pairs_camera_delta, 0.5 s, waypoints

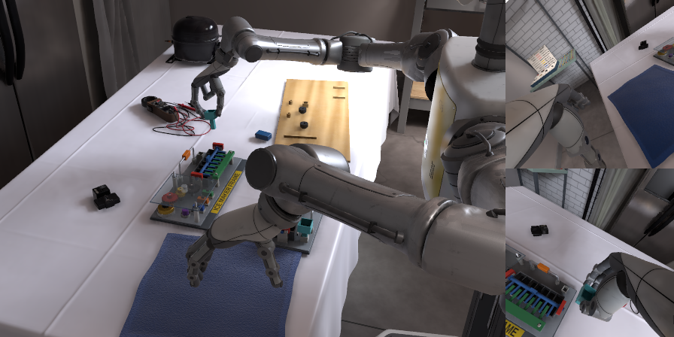R -118 -159 1612, 13 93 33, -95 2 32, 25, tips 15 30 134, 25 71 135, 6 71 135, -11 46 60. L -23 163 890, 1 84 54, 99 7 -13, 104, tips 9 10 133, 25 -112 135, 6 -113 135, -11 -113 131. Base. Camera 875, -1 -84 -54

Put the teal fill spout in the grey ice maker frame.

R: position x=-36 y=+55 z=-8 rotation rx=-1.5 ry=+1.0 rz=+0.2 grip=-15 thumb thumb_x=-1 thumb_y=+16 thumb_z=-4 index index_x=-1 index_y=-8 index_z=-2 middle middle_x=+0 middle_y=-8 middle_z=-3 ring ring_x=+0 ring_y=+0 ring_z=+0 | L: position x=+0 y=+0 z=+0 rotation rx=+0.1 ry=+0.0 rz=+0.0 | base forward=+0 left=+0 turn_left=+0.0
